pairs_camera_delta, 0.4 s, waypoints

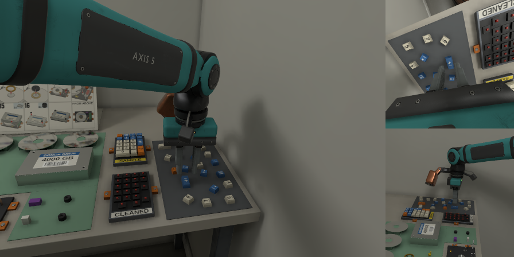R -14 92 562, -7 89 45, -99 1 -17, 25. Camera 379, 7 -89 -45

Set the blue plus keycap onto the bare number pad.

position x=-2 y=+27 z=+13 rotation rx=+0.1 ry=-0.2 rz=-0.6
